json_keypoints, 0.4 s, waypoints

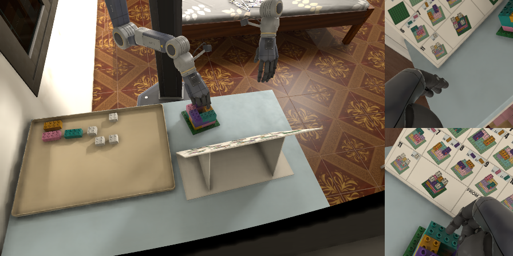R 461 172 102, 3 24 -97, 91 38 13, 21, tips 15 22 125, 15 73 125, 6 43 74, -10 40 66, -21 39 59. L 303 411 132, 0 0 -100, -100 0 0, 96, tips 15 12 123, 21 -106 124, 4 -106 125, -12 -107 122, -28 -104 102. Base. Camera 1063 81 836, -55 4 -84, 2 100 4
{"right": {"points": [456.7, 143.4, 217.9, 441.9, 164.2, 98.9, 479.7, 180.1, 104.2], "thumb": [15.5, 21.8, 124.5], "index": [14.8, 73.3, 125.4], "middle": [5.9, 42.9, 73.9], "ring": [-9.8, 39.9, 66.0], "little": [-21.5, 38.9, 59.4]}, "left": {"points": [303.1, 410.9, 251.6, 244.7, 411.0, 131.8, 360.7, 411.2, 131.4], "thumb": [15.0, 12.2, 123.0], "index": [21.1, -106.0, 124.1], "middle": [3.8, -106.3, 125.3], "ring": [-12.5, -106.9, 121.5], "little": [-28.1, -104.4, 102.2]}, "base": [0.0, 0.0, 0.000]}

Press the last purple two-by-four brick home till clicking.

{"right": {"points": [448.0, 141.2, 241.5, 433.9, 154.9, 121.2, 473.7, 170.2, 125.9], "thumb": [15.0, 20.3, 124.6], "index": [14.6, 73.3, 125.4], "middle": [5.9, 43.2, 74.3], "ring": [-9.9, 40.5, 65.3], "little": [-21.2, 38.8, 59.6]}, "left": {"points": [303.8, 410.6, 252.0, 245.3, 410.8, 132.2, 361.3, 411.0, 131.8], "thumb": [15.0, 12.0, 123.1], "index": [21.1, -105.7, 124.2], "middle": [3.8, -106.2, 125.4], "ring": [-12.6, -106.9, 121.5]}}
